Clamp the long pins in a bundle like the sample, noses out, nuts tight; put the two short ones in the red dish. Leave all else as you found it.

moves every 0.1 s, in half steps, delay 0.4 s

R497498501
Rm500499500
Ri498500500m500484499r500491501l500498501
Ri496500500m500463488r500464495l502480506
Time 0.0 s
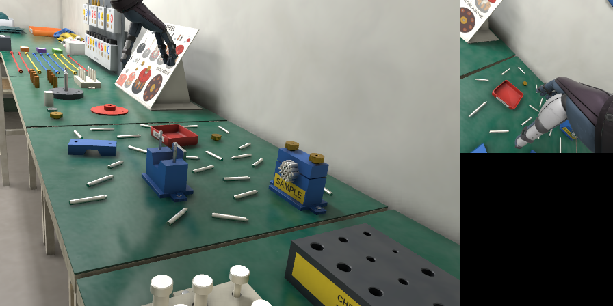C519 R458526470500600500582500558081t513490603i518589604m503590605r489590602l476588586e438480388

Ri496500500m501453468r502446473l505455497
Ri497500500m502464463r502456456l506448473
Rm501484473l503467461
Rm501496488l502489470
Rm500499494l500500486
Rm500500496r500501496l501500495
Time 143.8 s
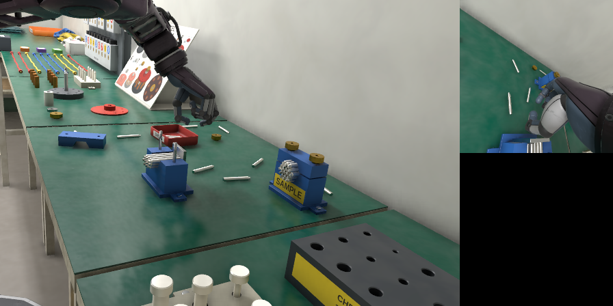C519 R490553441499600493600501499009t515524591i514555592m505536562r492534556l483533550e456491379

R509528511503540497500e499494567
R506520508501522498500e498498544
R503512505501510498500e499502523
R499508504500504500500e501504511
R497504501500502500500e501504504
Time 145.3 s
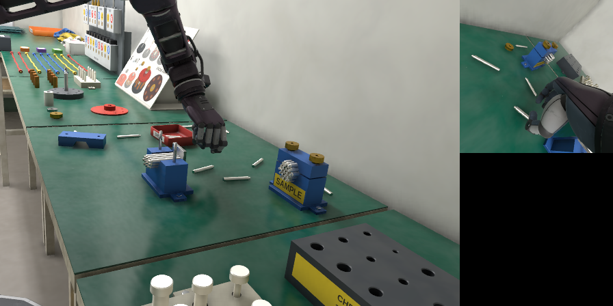C519 R497568448500600500574500433009t515524591i514555592m505536562r492534556l483533550e459485412

hold
hold
Rt500504500i501495500
hold
Rt500504500
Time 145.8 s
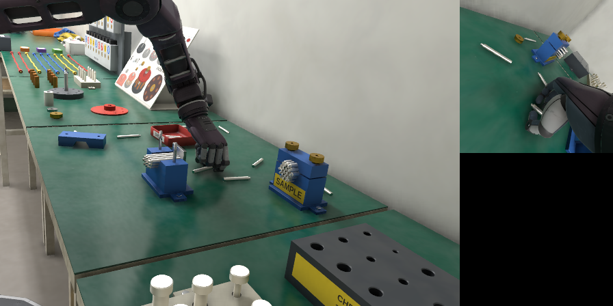C519 R499578450500600500574500432009t515524591i515554592m505536562r492534556l483533550e461493416

Ri500495501
Rt500502500
Rt500502500i500495500
Rt500497500i501495500
Ri500497500
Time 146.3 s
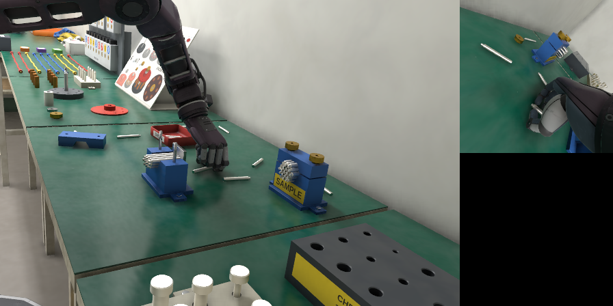C519 R499578450500600500574500432004t514527591i515550591m505536562r492534556l483533550e461493416

Rt501508496i501494496m500500499r500500499l500500499
Rt502517491i503488491m500500497r500500497l500500498
R497498501t503522487i504484487
R497484501t503518489m500500497l500500498e497488501
R496468499500498500500t503518490i504483487m500500497r500500498l501500498e494474492
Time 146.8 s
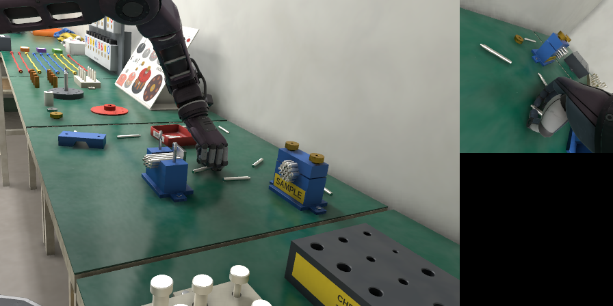C519 R499578450500600500574500432002t514526591i516545592m505536562r492534556l483533550e461493416

R491452495500484500500r500500498e491458478
R486442491497464501500m500500497r500500498l500500498
R482438485495444503500
R478442484494430504500i504482486m500500498r499500498l500500498e486460415
R476446483492420504500e490484393
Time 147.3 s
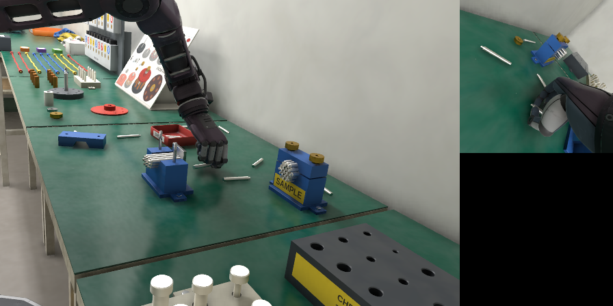C519 R499576450500600500574500433000t515531589i516545591m506537558r492534553l482533547e460491416

R476452483493418502500m500501498r500500498l500501498e490506385
R476458483494418500500e488528380
R472462482492418499500e483542380
R472468478492418497500r500501499l500501499e476548389
R470472477492418497500e469538399
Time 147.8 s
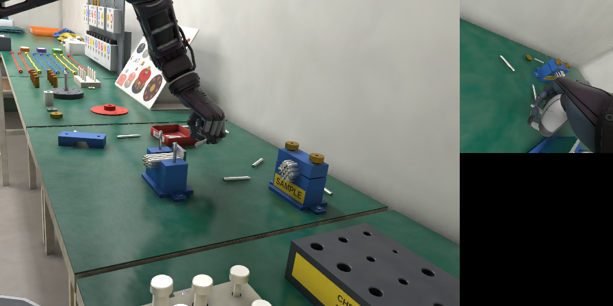C519 R494562446499600495597500476000t515531590i516545591m506537555r492534550l482533545e457481398

R468478475492418497500e462524413
R465482473493418496500
R463486473496418494500i504482485r499501499l500501500e457530427
R463490471496418494500e459534433
R464494469496418494500
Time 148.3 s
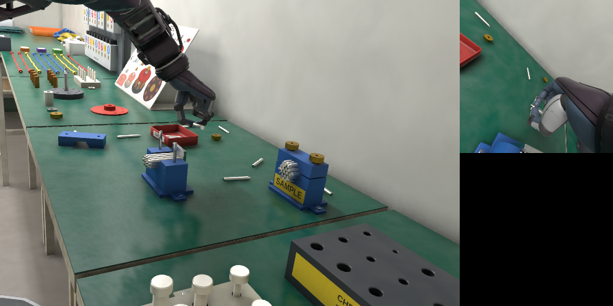C519 R488553441505599490589500545000t515531590i516545591m506538553r492535548l482534543e452489371

R462498468496418492500
R460500468498416493500
R459504465498416493500
R457506464500420494500
R459510465500426494500
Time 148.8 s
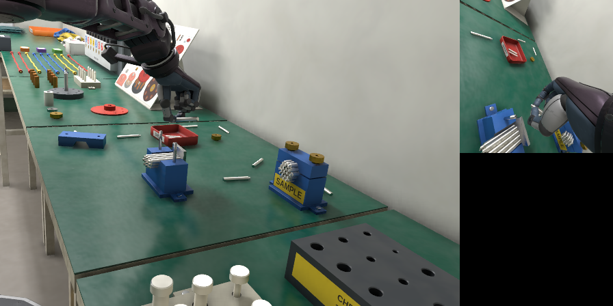C519 R480550433516598493539500592000t515531590i516545591m506538553r491536547l482535543e442496353

R467520472499436496500
R479530482499448496500
R492530493501468498500
R500524500500484500500
R503514503
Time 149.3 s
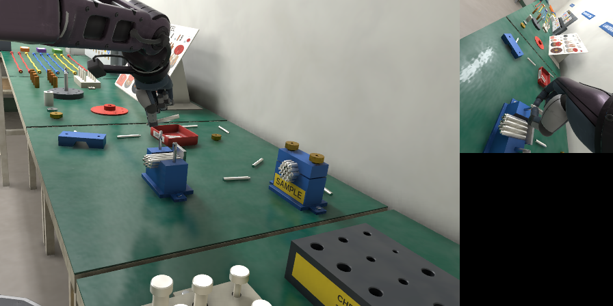C519 R470551425523597507472499596000t515531590i516545591m506538553r491536547l482535543e435503344

R503508503498498499500
hold
R499502502
hold
hold
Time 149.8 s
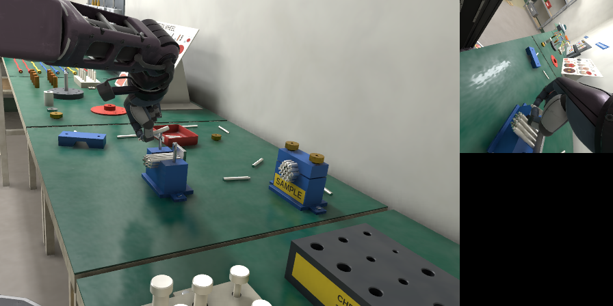C519 R468557423522597514448499586000t515531590i516545591m506538553r491536547l482535543e436506345

R499500502500498500500
hold
R499498502500500500500
hold
R499500502t502516491i504484487m500500499r500501499
R501510503t501511495i503488491e500496500
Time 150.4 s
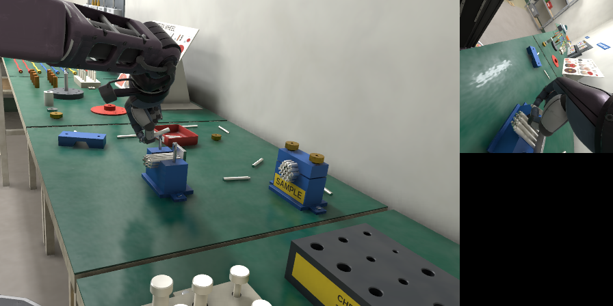C519 R469557423522597514447500585000t515531590i516545591m506538553r491536547l482535543e436506345

R505518504t501507497i502491493
R507520504t501504498i502493495
R504518506t500503499i501495496
R503512505t500502500i500496497m500500501
R501506503t500501500i498497498r500500501l501499501
R499502502i500498498m500500503r500499502l501499502
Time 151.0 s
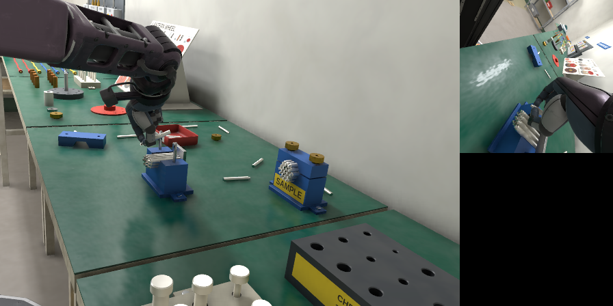C519 R469559423522597514448500585000t515530590i516545592m506538552r491536547l482535543e437505346

R499502502m500499503r500499503
Rt501501499i500499499m500499504r500499503l500499502
Rr500499503l500499502
Rm500500503l500499502
Rt500502499i500500501r500499502l501500502
